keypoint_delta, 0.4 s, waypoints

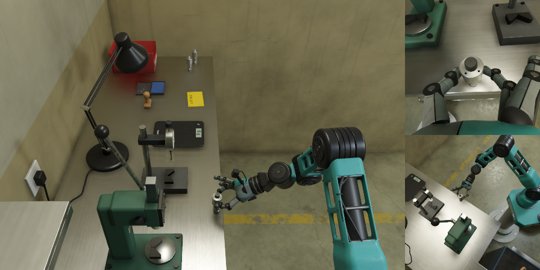R 55 914 743, -86 50 -1, -1 0 100, 28, tips 0 -23 122, 19 82 112, 0 20 123, -19 82 112. Camera 978, 0 65 76, 100 0 0

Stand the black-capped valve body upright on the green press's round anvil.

R492455485500500514501500485t500517494i500492506m500475489r500492506
